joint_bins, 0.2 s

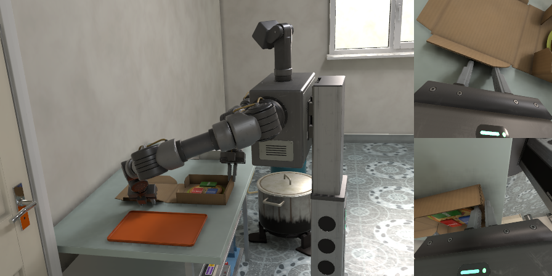R joints 62 53 -89 133 -56 -15 62, 320 -172 44, -6 50 -87, -99 -12 0, 10. L joints 74 26 -102 77 -32 7 65, 619 78 18, 18 -61 -77, -96 -28 -1, 42. Torso joints 728. Base. Camera -242 1574 804, 34 -89 -29, -94 -34 -7

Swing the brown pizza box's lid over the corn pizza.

128 128 128 126 128 130 126 0 122 133 131 128 148 144 103 191 128 128 128 128
